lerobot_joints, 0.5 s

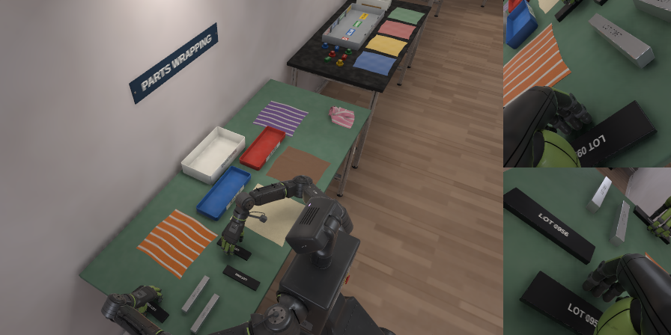R joints 59 39 -62 110 87 -71 -28, 402 -55 27, 0 0 -100, 0 100 0, 60, tips 15 9 124, 21 84 126, 4 85 125, -12 85 122, -27 83 111. L joints 68 44 -58 51 104 -93 -89, 540 333 15, -1 1 -100, 6 100 0, 60, tips 15 -9 125, 21 -84 126, 4 -85 125, -12 -85 122, -27 -87 109. Torso joints 345. Base. Camera -103 602 1407, 37 -58 -73, -85 -52 -1
{"right_j1.pos": 59.3, "right_j2.pos": 39.2, "right_j3.pos": -62.4, "right_j4.pos": 110.0, "right_j5.pos": 86.8, "right_j6.pos": -70.7, "right_j7.pos": -28.2, "right_grip.pos": 63, "right_thumb_x.pos": 14.5, "right_thumb_y.pos": 9.4, "right_thumb_z.pos": 124.3, "right_index_x.pos": 21.0, "right_index_y.pos": 84.3, "right_index_z.pos": 125.6, "right_middle_x.pos": 4.1, "right_middle_y.pos": 84.5, "right_middle_z.pos": 125.2, "right_ring_x.pos": -12.4, "right_ring_y.pos": 85.1, "right_ring_z.pos": 121.7, "right_little_x.pos": -26.6, "right_little_y.pos": 83.4, "right_little_z.pos": 110.7, "left_j1.pos": 68.5, "left_j2.pos": 44.1, "left_j3.pos": -57.8, "left_j4.pos": 51.4, "left_j5.pos": 104.3, "left_j6.pos": -93.3, "left_j7.pos": -89.0, "left_grip.pos": 63, "left_thumb_x.pos": 14.6, "left_thumb_y.pos": -9.4, "left_thumb_z.pos": 124.5, "left_index_x.pos": 20.9, "left_index_y.pos": -84.4, "left_index_z.pos": 125.5, "left_middle_x.pos": 4.0, "left_middle_y.pos": -84.6, "left_middle_z.pos": 125.1, "left_ring_x.pos": -12.4, "left_ring_y.pos": -85.5, "left_ring_z.pos": 121.6, "left_little_x.pos": -27.4, "left_little_y.pos": -87.4, "left_little_z.pos": 109.0, "t1.pos": 344.6, "forward.pos": 0.0, "left.pos": 0.0, "turn_left.pos": 0.0}

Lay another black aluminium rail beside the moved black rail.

{"right_j1.pos": 58.5, "right_j2.pos": 39.3, "right_j3.pos": -62.6, "right_j4.pos": 109.5, "right_j5.pos": 86.4, "right_j6.pos": -70.1, "right_j7.pos": -29.0, "right_grip.pos": 63, "right_thumb_x.pos": 14.7, "right_thumb_y.pos": 9.0, "right_thumb_z.pos": 124.3, "right_index_x.pos": 20.9, "right_index_y.pos": 84.1, "right_index_z.pos": 125.8, "right_middle_x.pos": 4.1, "right_middle_y.pos": 84.2, "right_middle_z.pos": 125.4, "right_ring_x.pos": -12.5, "right_ring_y.pos": 84.9, "right_ring_z.pos": 121.7, "right_little_x.pos": -28.0, "right_little_y.pos": 86.8, "right_little_z.pos": 109.6, "left_j1.pos": 68.5, "left_j2.pos": 44.1, "left_j3.pos": -57.8, "left_j4.pos": 51.4, "left_j5.pos": 104.3, "left_j6.pos": -93.3, "left_j7.pos": -89.0, "left_grip.pos": 63, "left_thumb_x.pos": 14.7, "left_thumb_y.pos": -9.3, "left_thumb_z.pos": 124.5, "left_index_x.pos": 20.9, "left_index_y.pos": -84.1, "left_index_z.pos": 125.8, "left_middle_x.pos": 4.1, "left_middle_y.pos": -84.2, "left_middle_z.pos": 125.4, "left_ring_x.pos": -12.4, "left_ring_y.pos": -85.5, "left_ring_z.pos": 121.7, "left_little_x.pos": -27.4, "left_little_y.pos": -87.4, "left_little_z.pos": 109.0, "t1.pos": 344.6, "forward.pos": 0.1, "left.pos": 0.0, "turn_left.pos": 0.0}
